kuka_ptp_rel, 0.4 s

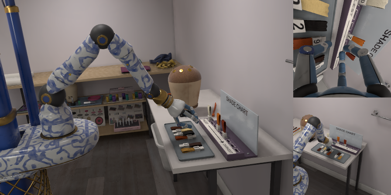R joints 22 42 21 112 26 -24 -19, 675 -62 88, 75 -10 -65, 59 -34 73, 25, tips 0 -38 147, 10 6 146, -10 6 147. Torso joints 466. Camera 229 -1185 578, 19 94 -29, 97 -22 -8

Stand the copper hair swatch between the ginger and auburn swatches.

PTP_REL {A1 -26.95, A2 -2.08, A3 -32.11, A4 -6.63, A5 -1.00, A6 30.44, A7 -25.09}
